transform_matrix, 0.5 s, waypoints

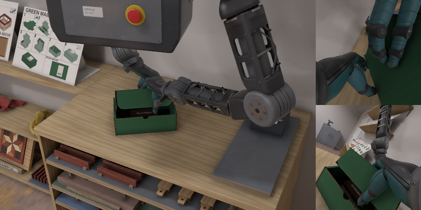R 284 37 121, 30 37 -88, 60 64 48, 89, tips 16 -4 125, 21 100 126, 4 101 125, -13 99 122. L 398 68 64, -3 6 -100, -40 91 7, 64, tips 15 -8 124, 21 -87 126, 4 -86 126, -13 -85 122. Base. Camera -904 -357 897, 81 24 -54, 28 -96 -2
right matrix: -0.741 0.599 0.305 0.284 0.671 0.642 0.370 0.037 0.026 0.478 -0.878 0.121; gripper: 0.089; thumb: 0.016 -0.004 0.125; index: 0.021 0.100 0.126; middle: 0.004 0.101 0.125; ring: -0.013 0.099 0.122
left matrix: -0.914 -0.404 -0.026 0.398 -0.405 0.912 0.062 0.068 -0.001 0.067 -0.998 0.064; gripper: 0.064; thumb: 0.015 -0.008 0.124; index: 0.021 -0.087 0.126; middle: 0.004 -0.086 0.126; ring: -0.013 -0.085 0.122
base: 0.000 0.000 0.000

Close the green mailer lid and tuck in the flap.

right matrix: -0.803 0.524 0.285 0.292 0.596 0.686 0.417 0.039 0.023 0.504 -0.863 0.119; gripper: 0.077; thumb: 0.015 0.007 0.126; index: 0.021 0.097 0.127; middle: 0.004 0.098 0.125; ring: -0.013 0.097 0.122
left matrix: -0.917 -0.398 -0.027 0.396 -0.399 0.915 0.062 0.068 0.000 0.067 -0.998 0.064; gripper: 0.063; thumb: 0.015 -0.008 0.125; index: 0.022 -0.084 0.125; ring: -0.013 -0.086 0.122
